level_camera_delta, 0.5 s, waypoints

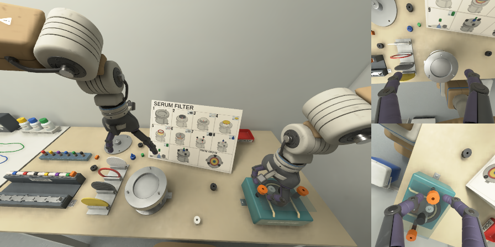R 257 426 184, 0 100 0, -38 0 93, 38, tips 0 -28 146, 0 27 147. L -176 324 261, 0 100 0, 100 0 -4, 126, tips 0 75 146, 0 -74 147. Base. Camera 553, 0 63 78, 100 0 0

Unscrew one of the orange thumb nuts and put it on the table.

R500503500500500500471t500510500i500490500 L500500500500500500500 B500500500
